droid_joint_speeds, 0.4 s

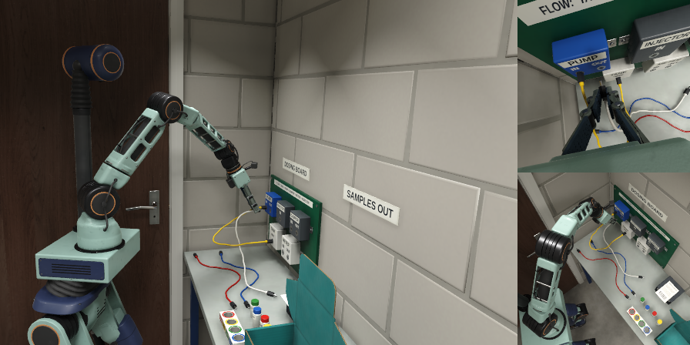R joints -39 33 18 93 -43 36 59, 485 464 236, 46 19 -87, 39 -92 1, 13. Torso joints 389. Base. Camera 588 -1190 700, -5 98 -19, 100 6 4

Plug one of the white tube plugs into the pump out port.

[-0.03, 0.02, -0.03, -0.02, -0.02, 0.00, 0.08, 1.00, 0.000, 0.000, 0.000, 0.000]
